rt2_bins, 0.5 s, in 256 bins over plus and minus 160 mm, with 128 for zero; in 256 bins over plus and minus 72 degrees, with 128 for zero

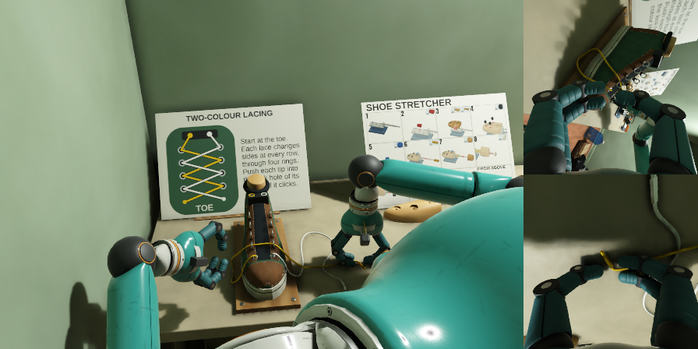R 459 -231 -1, 1 0 -100, 56 83 0, 18, tips 0 -18 129, 12 17 130, -12 17 130. L 523 72 108, 37 -78 -50, 28 -42 86, 13, tips 0 16 129, 12 -15 130, -12 -14 131. Base. Camera -125 320 613, 79 -42 -44, -49 -87 -5

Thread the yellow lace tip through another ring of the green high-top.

0 130 128 128 128 128 128 248 128 134 128 128 120 127 128 121 127 128 128 128 128 128 128 229 128 128 128 128 128 128 128 128 128 128 128 128
